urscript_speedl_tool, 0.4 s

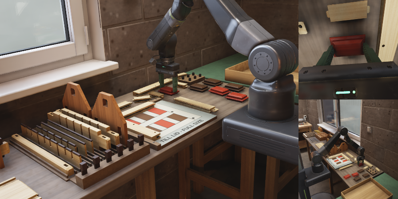R 59 531 1580, 0 100 0, -70 0 71, 71. Base. Camera 1359, -2 35 94, 100 6 0

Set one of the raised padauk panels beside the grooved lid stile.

speedl(in_tool([0.023, -0.011, -0.088, 0.00, 0.00, 0.00]), a=5)
rq_move(114)
set_base([0.000, 0.000, 0.000])
